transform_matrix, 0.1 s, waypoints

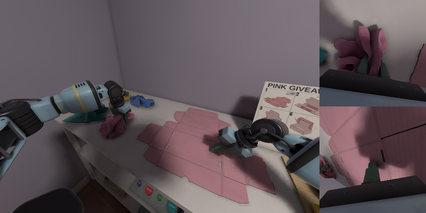R 618 -9 16, 7 55 -83, 0 -83 -55, 0. L 575 480 26, 18 5 -98, -1 -100 -5, 25. Base. Head 29 30. Camera 229 45 410, 76 42 -49, 49 -87 0
right matrix: 0.998 0.003 0.068 0.618 -0.036 -0.832 0.553 -0.009 0.058 -0.554 -0.830 0.016; gripper: 0.000
left matrix: 0.984 -0.005 0.178 0.575 -0.014 -0.999 0.049 0.480 0.177 -0.051 -0.983 0.026; gripper: 0.025
base: 0.000 0.000 0.000
head: 0.510 0.518

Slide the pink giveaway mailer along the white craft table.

right matrix: 0.998 -0.004 0.064 0.618 -0.038 -0.842 0.538 -0.013 0.051 -0.539 -0.841 0.008
left matrix: 0.984 -0.006 0.177 0.575 -0.015 -0.999 0.049 0.480 0.176 -0.051 -0.983 0.023; gripper: 0.063
base: 0.000 -0.001 0.001
